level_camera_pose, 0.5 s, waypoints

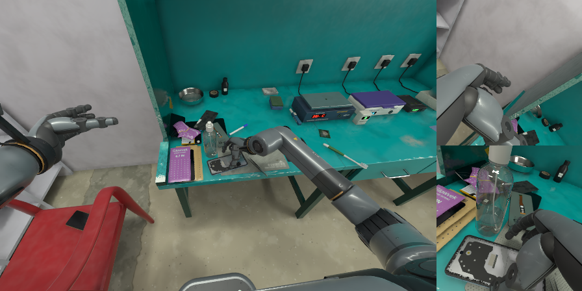R 44 579 447, -34 93 -10, -21 3 98, 46, tips 17 4 124, 27 89 125, 6 44 75, -13 40 67. L -278 259 318, 57 29 77, 82 -21 -53, 96, tips 17 13 122, 29 -106 124, 6 -107 125, -18 -107 121. Camera 619, 0 75 66, 100 0 0
R511645362466593490479503598046t500500500i500500500m500500500r500500500 L431565330557529577582479447096t500500500i500500500m500500500r500500500

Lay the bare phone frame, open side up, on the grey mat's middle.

R511649362465593490481503598046
